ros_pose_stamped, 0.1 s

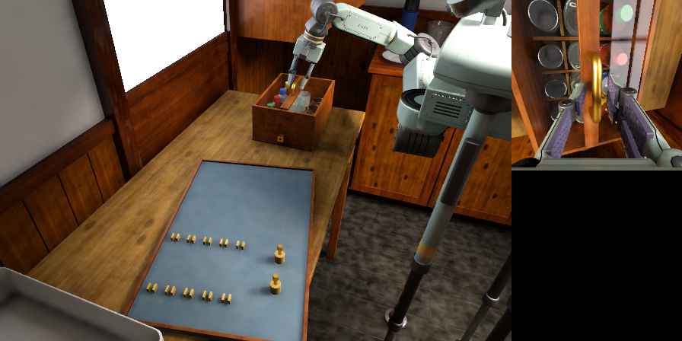R 655 -104 172, 27 6 -96, 94 20 28, 30. Base. Camera 120 952 665, 45 -67 -59, -83 -55 -1
pose: {position: {x: 0.6548, y: -0.1035, z: 0.1721}, orientation: {x: 0.624, y: 0.769, z: 0.110, w: 0.084}}
gripper: {position: 0.0300}
base: {forward: 0.0000, left: 0.0000, turn_left: 0.000}

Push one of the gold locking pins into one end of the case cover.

pose: {position: {x: 0.6542, y: -0.1027, z: 0.1951}, orientation: {x: 0.623, y: 0.769, z: 0.110, w: 0.084}}
base: {forward: 0.0001, left: -0.0001, turn_left: 0.000}
